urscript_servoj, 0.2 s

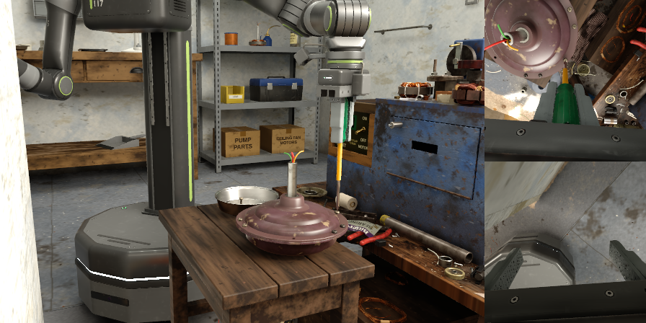R joints 8 3 107 3 -115 3, 424 -234 624, 0 0 -100, 0 -100 0, 110. L joints 11 61 56 60 -83 44, 401 687 657, 0 0 -100, -94 33 0, 20. Torso joints 572. Camera 1217 816 778, -91 -36 -21, -37 93 0
servoj([0.1401, 0.0466, 1.8739, 0.0551, -2.0066, 0.0514]) # right
rq_move(0) # right
servoj([0.1900, 1.0677, 0.9828, 1.0529, -1.4556, 0.7688]) # left
rq_move(208) # left
set_torso([0.572])

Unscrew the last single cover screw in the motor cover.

servoj([0.1912, 1.0663, 0.9890, 1.0431, -1.4590, 0.2607]) # left
rq_move(255) # left
